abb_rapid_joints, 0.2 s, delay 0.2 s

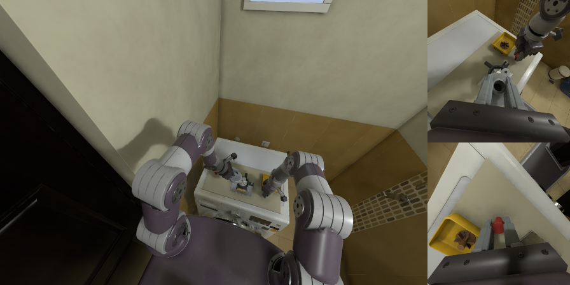R joints -2 57 34 74 1 17 -51, 443 -177 42, -1 0 -100, -79 61 1, 24. L joints -5 22 58 88 110 37 20, 435 27 191, 33 -60 -73, -87 -50 1, 27. Torso joints 886. Base. Camera -4 25 914, 64 21 -74, 31 -95 0
T_ROB_R: MoveAbsJ [-1.6,57.1,33.9,73.6,0.6,16.5,-51.2], vmax, fine, tool0;
T_ROB_R: g_MoveTo 24.5;
T_ROB_L: MoveAbsJ [-5.1,21.7,57.6,87.8,109.7,37.0,19.8], vmax, fine, tool0;
T_ROB_L: g_MoveTo 26.7;
Set_torso [886.0];
Set_base [0.0,0.0,0.0];

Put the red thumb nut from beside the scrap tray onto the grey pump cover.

T_ROB_R: MoveAbsJ [-1.6,57.0,34.0,73.7,0.7,16.5,-51.3], vmax, fine, tool0;
T_ROB_R: g_MoveTo 0.0;
T_ROB_L: MoveAbsJ [-11.1,34.4,52.4,77.0,105.4,37.7,24.6], vmax, fine, tool0;
T_ROB_L: g_MoveTo 16.8;
Set_base [0.1,0.0,0.0];
